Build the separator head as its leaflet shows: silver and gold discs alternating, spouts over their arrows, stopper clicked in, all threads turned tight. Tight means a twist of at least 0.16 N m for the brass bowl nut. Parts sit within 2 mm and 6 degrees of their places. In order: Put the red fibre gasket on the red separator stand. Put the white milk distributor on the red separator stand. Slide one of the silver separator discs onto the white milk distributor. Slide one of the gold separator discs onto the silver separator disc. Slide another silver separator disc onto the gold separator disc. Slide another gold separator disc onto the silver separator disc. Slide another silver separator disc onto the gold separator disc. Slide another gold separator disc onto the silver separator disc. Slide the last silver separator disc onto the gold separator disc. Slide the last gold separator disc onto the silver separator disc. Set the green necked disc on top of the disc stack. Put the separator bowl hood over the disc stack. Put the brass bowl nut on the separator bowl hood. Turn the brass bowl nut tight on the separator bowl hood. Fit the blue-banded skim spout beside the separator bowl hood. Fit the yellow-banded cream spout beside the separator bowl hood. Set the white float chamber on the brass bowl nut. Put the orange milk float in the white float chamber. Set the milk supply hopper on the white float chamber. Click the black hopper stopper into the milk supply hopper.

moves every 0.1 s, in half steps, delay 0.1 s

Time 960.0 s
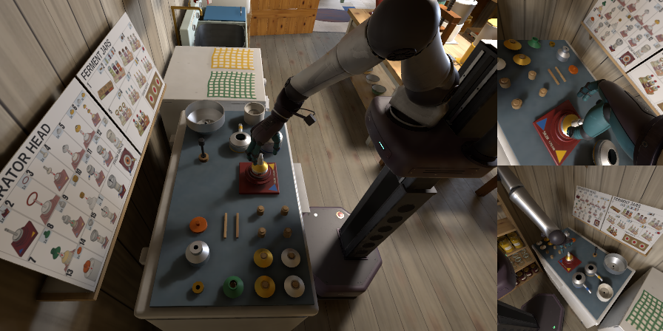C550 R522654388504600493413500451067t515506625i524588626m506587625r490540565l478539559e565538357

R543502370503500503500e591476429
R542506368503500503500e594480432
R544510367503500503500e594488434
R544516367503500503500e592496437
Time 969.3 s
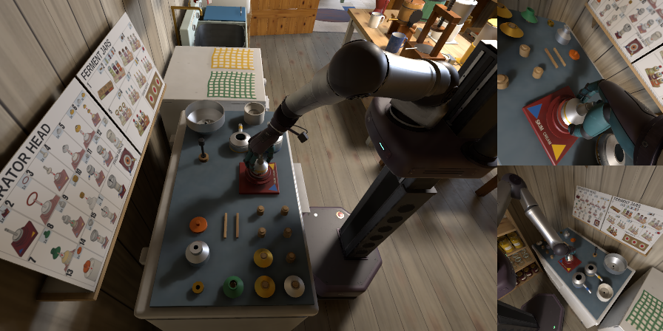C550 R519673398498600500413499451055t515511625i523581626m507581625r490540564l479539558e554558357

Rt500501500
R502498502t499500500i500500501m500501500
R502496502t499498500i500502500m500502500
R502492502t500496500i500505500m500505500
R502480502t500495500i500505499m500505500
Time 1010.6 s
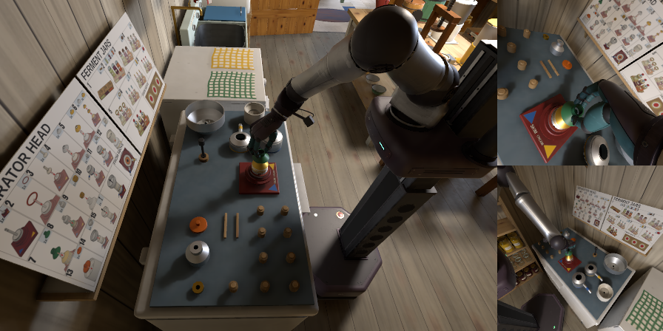C550 R519658398495600498413495451019t515529624i524564625m506563625r490543556l478542551e560545358

R503534503e480536500
R502526502
hold
R502506502
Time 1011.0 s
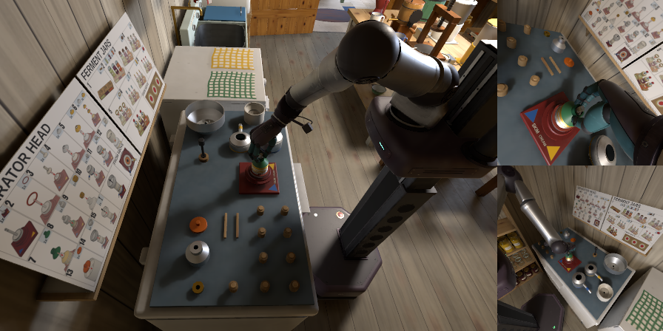C550 R519665398494600497413493451020t514528624i523564625m506563625r489543556l478542551e556551359

hold
hold
hold
Rt500506499i500498500m500497499
R502496502t500499500i500499500m500499500
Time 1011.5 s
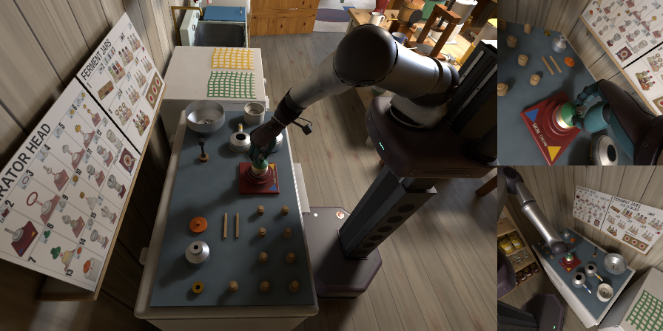C550 R519666398494600497413493451020t514528624i523564625m506563625r489543556l478542551e556552359

Rt500498500i500502500m500502500
R502492502t500496500i500504500m500504500
R502482502t500491500i500512500m500513500r500499502l500499501
R500466502t500486500i500515501m500516500r500500504l500500503
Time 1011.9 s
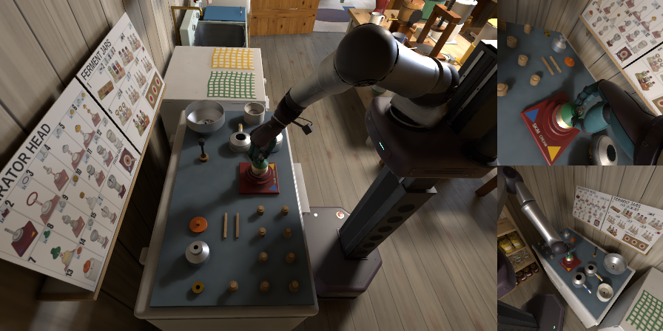C550 R519665398494600497413493451024t514526624i523566625m506565625r489543556l478542551e556551359

R497450497t501490500i500511500r500499504l500499504
R491440488m500505500
R480448464r501497504l501498504e544454476
R465462442500496498500r501498504e544468466
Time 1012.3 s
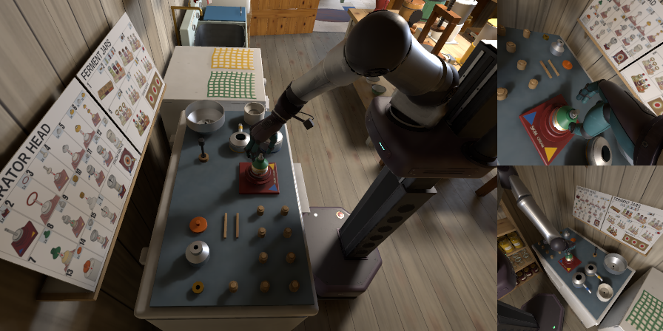C550 R519658397494600496413493451051t515514625i523580625m506580626r490542560l478541555e560545358

R449478417500490498500r500499504l501499503
R437490401502486498500
R433496392502480500500r500500502l500500502
R430500388502476500500r500500501e515514466
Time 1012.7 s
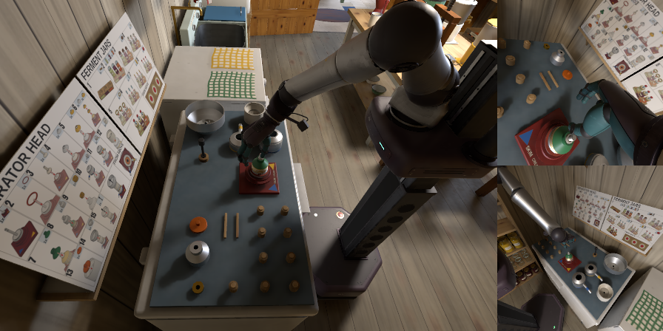C550 R511654385495600496415494447052t515513624i523580625m506580626r490540565l479539559e566541353

R430502388500474500500e508522470
R430504388500472500500e500530473
R430506388500470500500e495534479
R433508390502470500500e489540480
